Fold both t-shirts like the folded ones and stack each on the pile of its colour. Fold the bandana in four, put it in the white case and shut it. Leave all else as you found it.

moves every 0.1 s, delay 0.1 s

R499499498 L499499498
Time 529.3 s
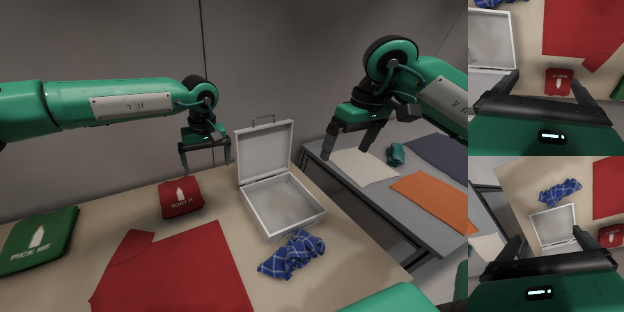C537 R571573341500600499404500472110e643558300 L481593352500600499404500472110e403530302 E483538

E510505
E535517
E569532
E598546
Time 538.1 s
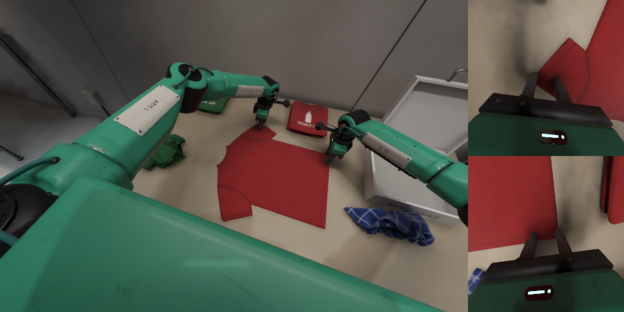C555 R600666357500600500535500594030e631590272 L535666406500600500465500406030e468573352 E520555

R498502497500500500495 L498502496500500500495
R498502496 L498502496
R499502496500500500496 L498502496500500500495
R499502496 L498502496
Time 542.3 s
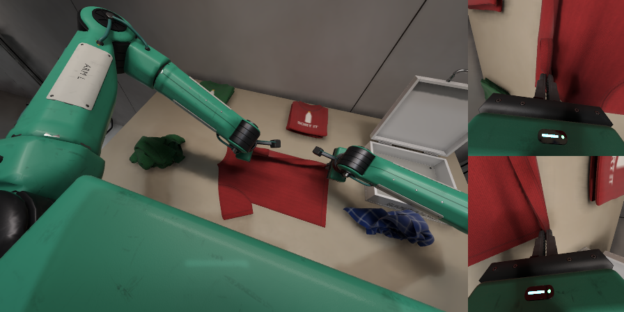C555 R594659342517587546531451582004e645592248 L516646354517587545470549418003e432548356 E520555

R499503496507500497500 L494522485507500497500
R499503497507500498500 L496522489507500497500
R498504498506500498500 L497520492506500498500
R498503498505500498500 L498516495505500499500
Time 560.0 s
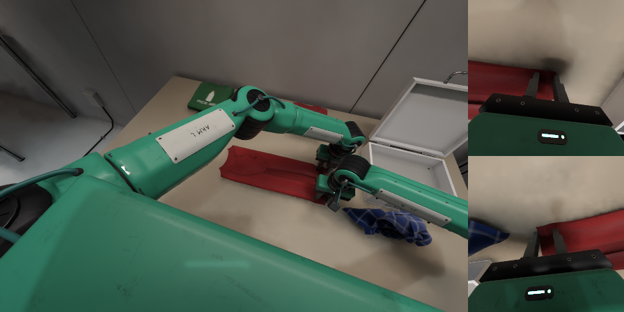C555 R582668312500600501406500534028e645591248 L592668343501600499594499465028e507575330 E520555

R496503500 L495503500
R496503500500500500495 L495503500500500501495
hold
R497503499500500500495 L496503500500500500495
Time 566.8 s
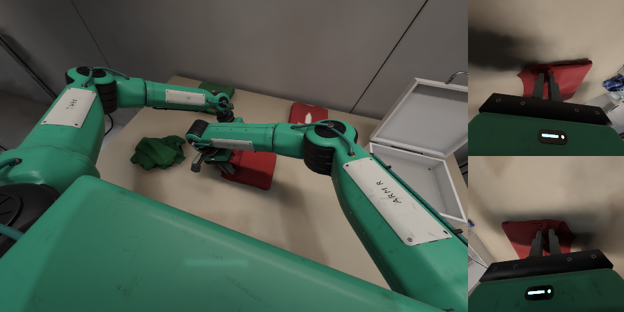C555 R497661338544588484417547531015e552581308 L508661370539586468584453474010e411574349 E520555

R496499500500500502500 L496498501501501502500
R491496502501500503516 L491496502502500503500
R485494504502500506500 L485494504503500506500
R481492506504500509505 L480492506503501509508
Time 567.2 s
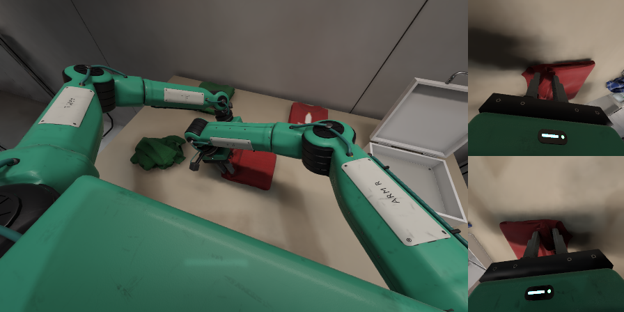C555 R494660339542589484416545531029e551581308 L505660371535588469586456472026e410572349 E520555

R483488506504500510500 L480488507503501510500
R486483504504500510504 L483483507504501510504e502481503
R490481502503500509500 L487481505503501509500e503481503
R494482501502500507500 L491481504502501507500e502484502
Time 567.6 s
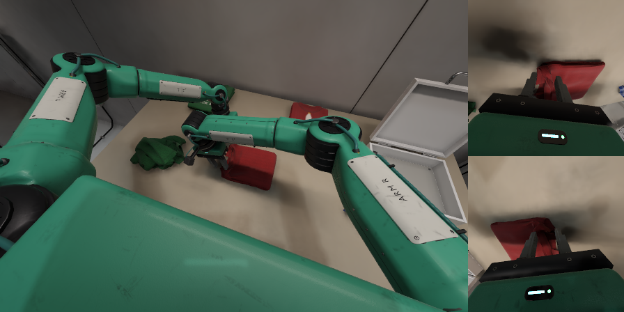C555 R487655342529595489411531533038e553579309 L497655374522594474590470469038e409566350 E520555

R498485500502500504500 L495485502502500504500
R499488499501500503500 L497488501501500503500
R500493499 L498492500
R500497499500500501503 L500496499500500501503
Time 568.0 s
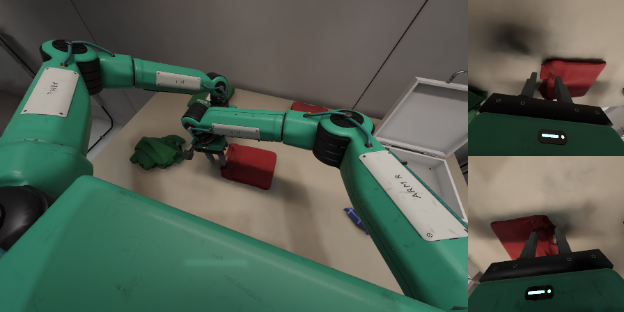C555 R486649342523597491409524533038e557576310 L494649376517596475592476468038e409559350 E520555

L501499499
hold
hold
hold
R504496498501503500500 L497495499501502500500
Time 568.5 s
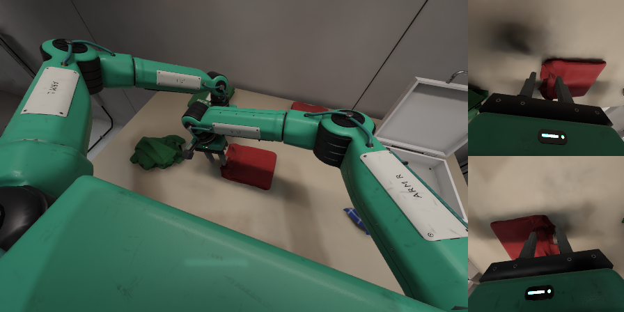C555 R486649343522597491409524533041e557575310 L494649376516596475592476468041e409559350 E520555

R508493498503507501500 L494490500502503500500
R512489498504512502500 L491485501503504501503
R514487497504516503503 L489483501504506502504
R516486497504517504500 L488482501504507502500
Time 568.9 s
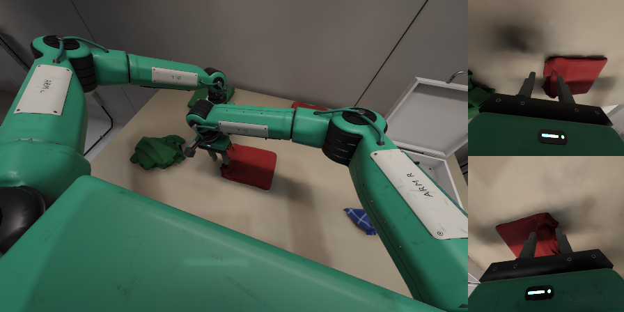C555 R490646342520598493414521546041e562574310 L491645377514596478590478463045e407557349 E520555

R516486497505517504500 L487481501504507502500
R516486497505517504500 L487482501504506502500
R516487497504517504500 L487483501504506501503
R516489498503518504500 L488484500503507501500
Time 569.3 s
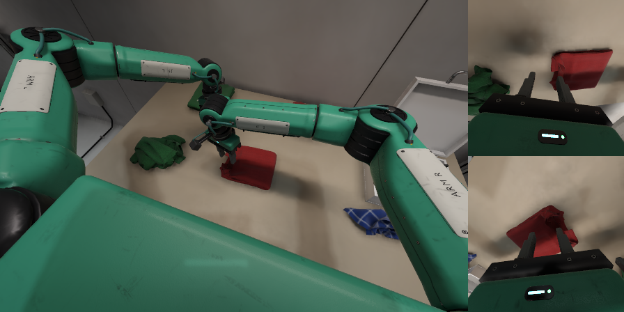C555 R496640341512599496427512567044e573572309 L486637378510598482587483453048e402552347 E520555

R516490498503518504500 L489484500503507502500
R515491497503517504500 L489485500503507502500
R515492497502517504500 L489486499503508501500
R516494497502517504500 L489487499503507501500
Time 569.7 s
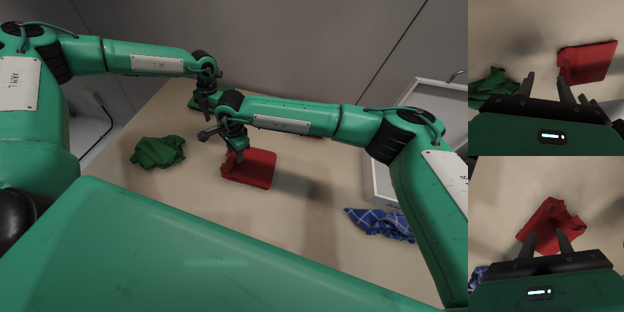C555 R502636341506600498447505584044e584572307 L481631378507599486581487443048e398549345 E520555

R516496498502517505500 L490489499503507501503
R516498498502517505500 L490490499502508501500e495494497
R516499498501517505500 L490490499502508500500e494493496
R516499498501517505500 L490491498502508500500e494495496
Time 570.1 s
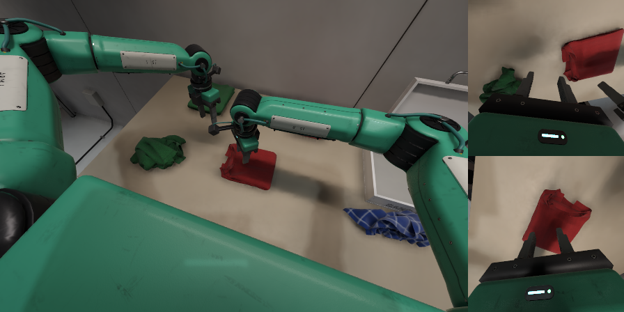C555 R509636340499600500470500595044e594573304 L476628379504599489574489434051e394548343 E520555

R516499497501518505500 L490492497502508501500e493500496
R517499498501518505500 L490492497503508501500e494498496
R517501498501517505500 L491493497503508500500e493497495
R517501498500517506500 L491492497502508500500e493498495
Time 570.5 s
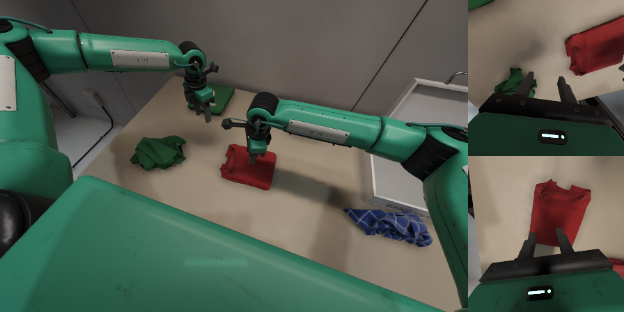C555 R516636340492600503496497600044e603576299 L472624378503600492566492425051e390546341 E520555

R517499498500517506500 L490492497502508501500e492500495
R517500498499517506500 L490493495502508501500e493499495
R518501498499517506500 L491494495502508501500e493498495
R517501498499517506500 L491494496502508501500e493499495
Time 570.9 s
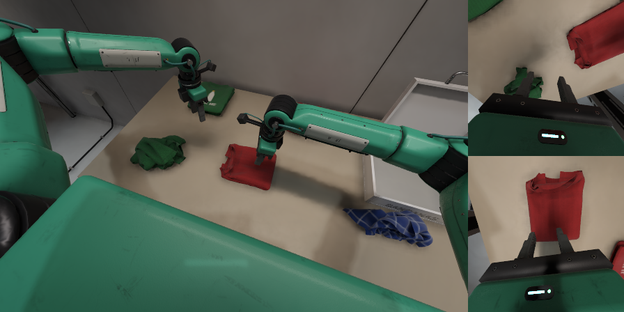C555 R523636339484599505521498598044e612579294 L467622377502600495557495418051e386545338 E520555

R517500499499517506500 L492493496502509500500
R517501498498516506500 L491494496501509500500
R516501499498516506500 L491494495501509501500
R516502498498517506500 L492494495501509501500
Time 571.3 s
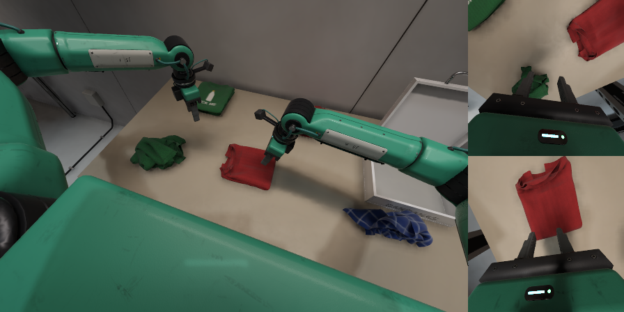C555 R529637339477597508544503590044e620582287 L463620376501600497546497411051e382545335 E520555

R515502498498517507500 L492494495502509501500
R515501498497516507500 L492495495502509500500
R514501498496516507500 L493495495501509500500
R513502499496516508500 L493495496500509500500
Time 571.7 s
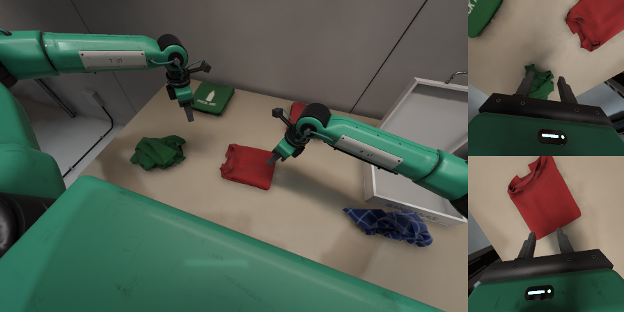C555 R536638339470595510564512576044e627586279 L459618374500600500533499406051e378545332 E520555

R512502499497516508500 L493494496501509501500
R512502499497516508500 L494494496501509501500
R511502498496516508500 L494495496500509500500
R510503498495515508500 L494495496500509500500
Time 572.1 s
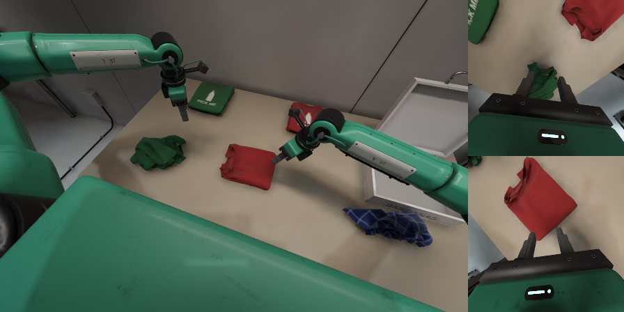C555 R540639339462592514578524557044e632590272 L456616373500600500520500402051e375545330 E520555

R509504498495515508500 L495495497500509500500
R508505498495515508500 L495495497500509500500
R508506498495515509500 L495495496500510500500
R508507499495515509500 L496495496500510501500
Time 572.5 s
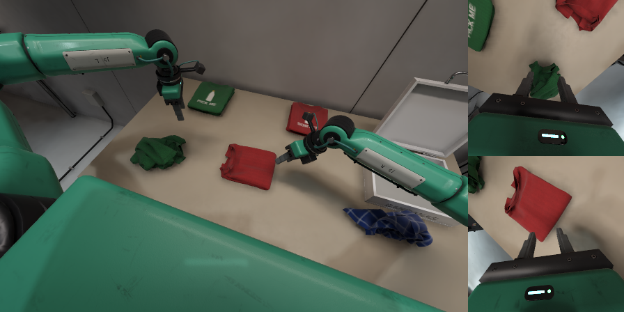C555 R544641338455588516585537537044e635593265 L454614373500600500507500400051e373545328 E520555

R508509498494514509500 L496495496500510501500
R508510498494514509500 L496496497500510500500
R507511499494514510500 L496496497500510500500
R507512498493514510500 L496496497500510500500
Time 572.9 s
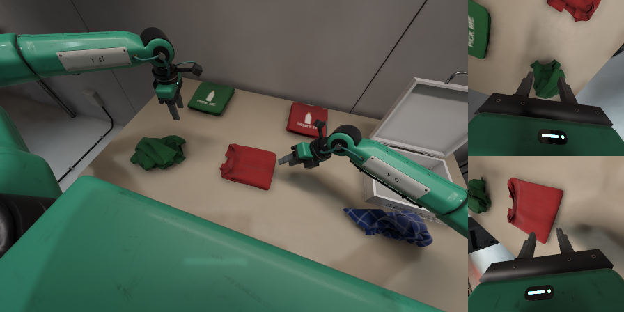C555 R547645338447583519585551514044e637598259 L452613372500600500491500400051e371546326 E520555

R506512498493513510500 L496495497500510500500e499495498
R506512499493513510500 L497495497500510500500e498497498
R505513499493513510500 L497496496500510500500e498499498
R504513499493511509500 L497497497500509500500
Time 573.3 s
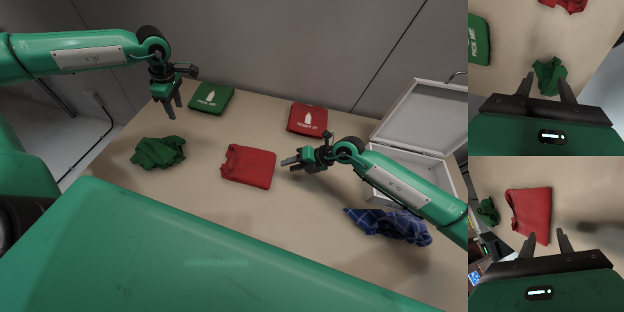C555 R549651338439576522577563492044e638603252 L450611371500600500477500403051e370545325 E520555

R503511498494509508500 L498497497500508500500
R502507499495507506500 L499497498500506500500
R502506498497505504500 L499498498500504501500
R501502499499503502500 L500498498500502501500
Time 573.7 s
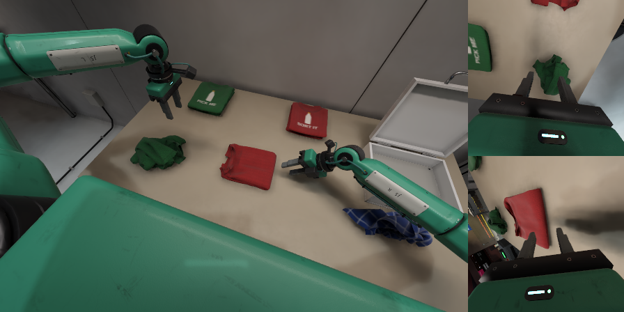C555 R550655338434572523568570477044e638607248 L449611370500600500466500406051e369545324 E520555

L500499498500501500500
L500499499
L500499499
R500499499500500500503
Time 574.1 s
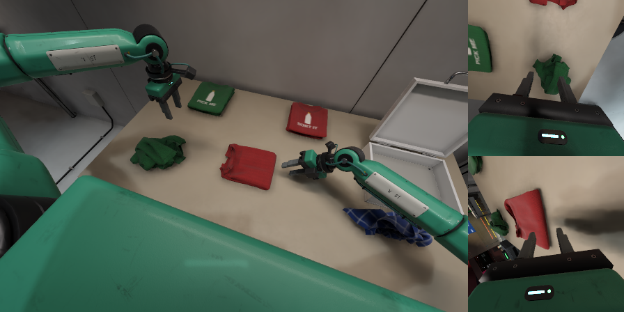C555 R551656338434571524567570475044e638607247 L449611370500600500465500406051e369545324 E520555

R497501499499499497500
R493503500499499494503
R488505502498498490500
R485507502497498488500
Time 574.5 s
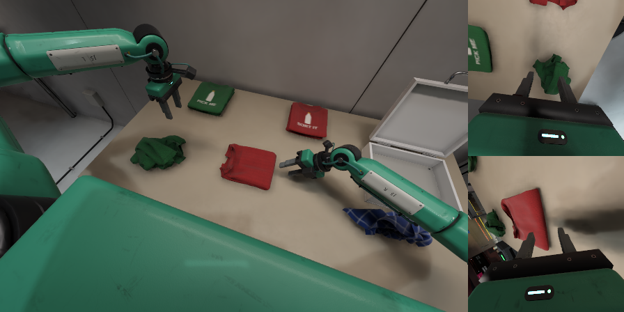C555 R549657338438575523571566475049e637607250 L449611370500600500465500406051e369545324 E520555

R484508503498498488500
R485509503498499490500
R485509503498500492500
R485510502498500493500
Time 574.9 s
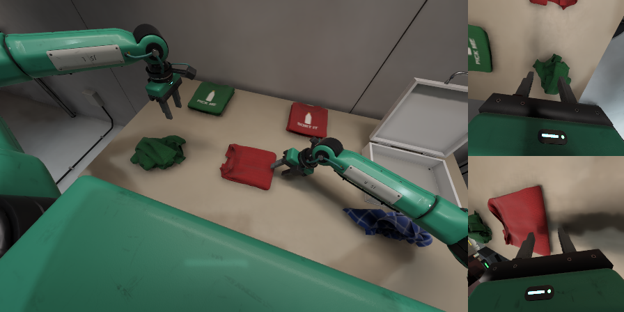C555 R542661340450585518581553475049e632606260 L449611370500600500465500406051e369545324 E520555

R486508502498500495500
R488505503
R490502503500500499500
R493501501
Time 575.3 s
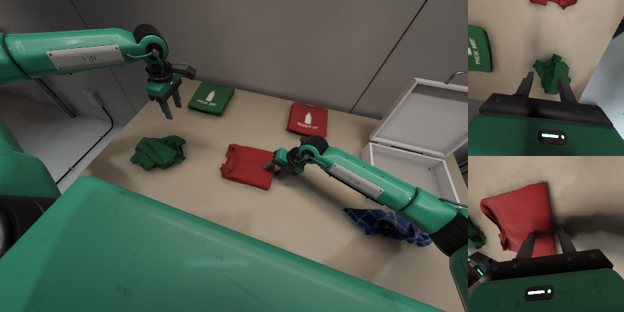C555 R536664342456588516584547473049e626607266 L449611370500600500465500406051e369545324 E520555

R497499500
hold
hold
R500499499
R500499499500500500495
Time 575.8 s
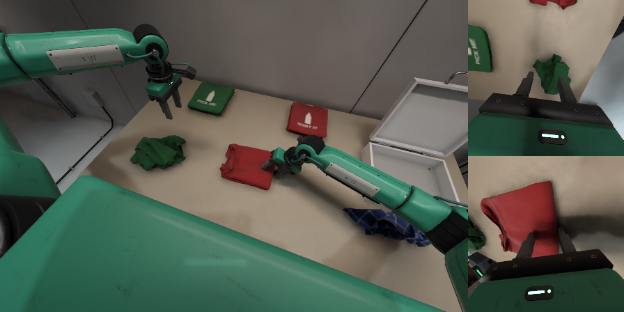C555 R535664342456588516584547474049e625608268 L449611370500600500465500406051e369545324 E520555

R501500499
R501501498500500500494
R501502498
R501501498500500500493
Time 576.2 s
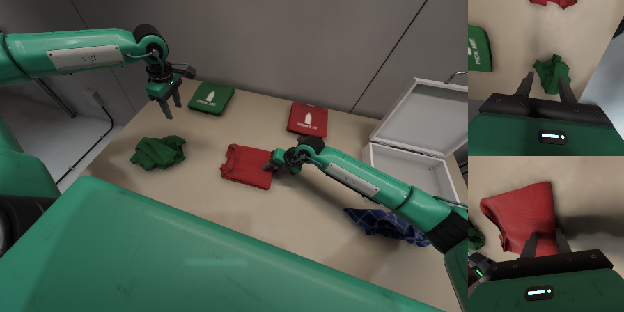C555 R535665342456588516584547473038e625608268 L449611370500600500465500406051e369545324 E520555

R502501499
R502501499500500500494
R502501499
R502501498501500500494
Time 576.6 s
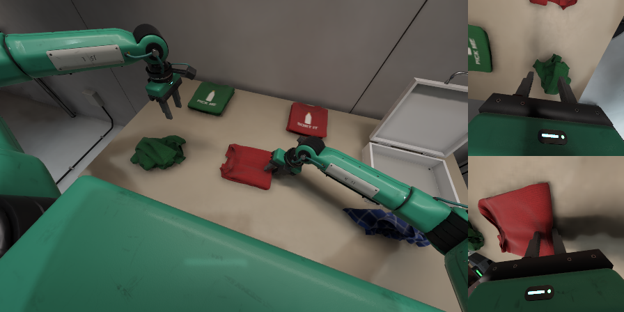C555 R536666342456588516584547473025e625608267 L449611370500600500465500406051e369545324 E520555

R501501498
R501501498500500500494
R502501498
R503501498500500500495
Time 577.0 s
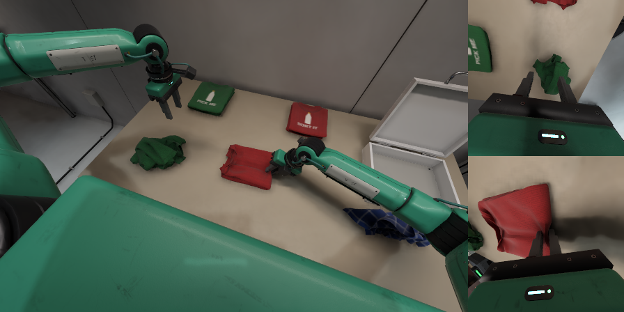C555 R536666342456588516584547474013e625608267 L449611370500600500465500406051e369545324 E520555

R503501498
hold
R502500499
hold
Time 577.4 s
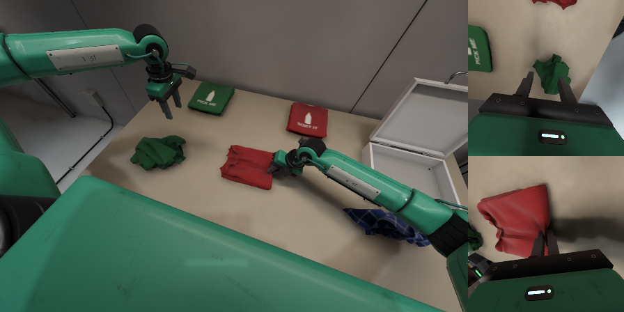C555 R537667342456588516584547474008e625608266 L449611370500600500465500406051e369545324 E520555

hold
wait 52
R499493499500500499500
R497484500499500497500
R495475501498500495495
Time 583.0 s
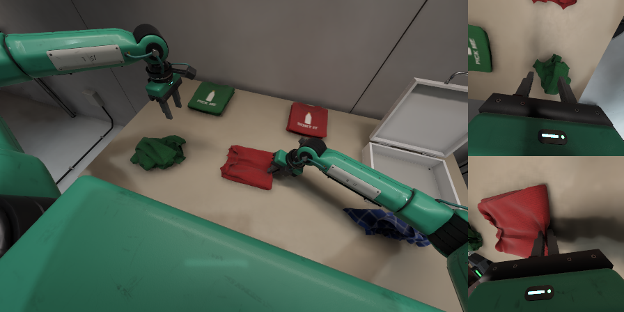C555 R537666342456589516585546473007e625608266 L449611370500600500465500406051e369545324 E520555

R493468502498500494500e495481521
R491466502498500493500e493479524
R489466503498500493500
R488467503497500492500
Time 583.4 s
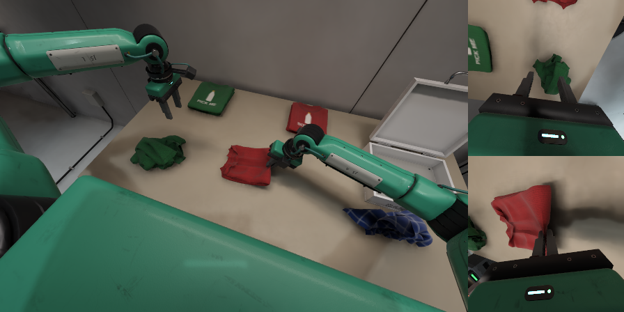C555 R534654343464592513588538472005e624601274 L449611370500600500465500406051e369545324 E520555

R486467504497500492500
R485469504497500492500
R485470504497500492500
R485468503497500492500
